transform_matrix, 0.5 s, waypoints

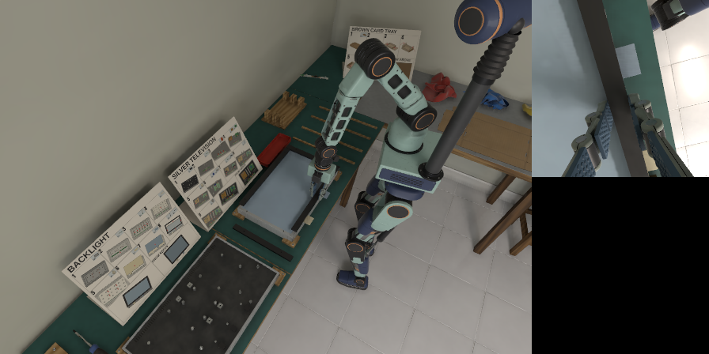R 303 218 76, -1 0 -100, -98 20 1, 23. Base. Camera 199 1124 1226, 23 -61 -76, -94 -35 0
matrix: -0.197 -0.980 -0.007 0.303 -0.980 0.197 -0.005 0.218 0.006 0.006 -1.000 0.076; gripper: 0.023
base: 0.000 0.000 0.000

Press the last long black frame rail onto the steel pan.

matrix: -0.189 -0.982 0.001 0.303 -0.982 0.189 0.000 0.218 0.000 -0.001 -1.000 0.067; gripper: 0.000
